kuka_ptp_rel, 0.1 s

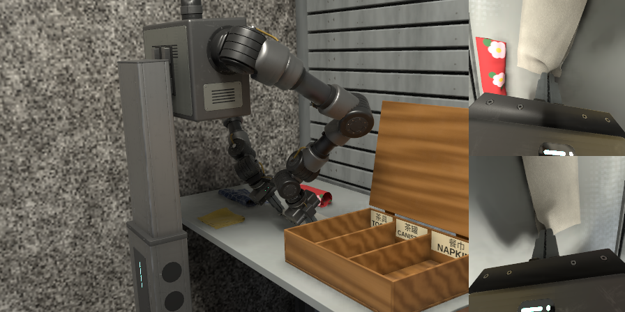R joints 61 10 -139 100 -15 -69 63, 398 -99 23, 57 10 -82, 82 1 57, 2. L joints 56 23 -132 101 5 -65 34, 417 139 22, 57 -10 -82, -82 -1 -57, 2. Torso joints 929. Base. Camera -636 -1492 639, 46 86 -21, 87 -48 -6

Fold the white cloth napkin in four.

R: PTP_REL {A1 -0.07, A2 0.03, A3 0.07, A4 0.10, A5 -0.07, A6 -0.11, A7 0.00}
R: GRIP(21.6)
L: PTP_REL {A1 -0.28, A2 0.20, A3 0.27, A4 0.10, A5 0.39, A6 -0.06, A7 -0.67}
L: GRIP(21.7)
SET_torso({t1 0.8})
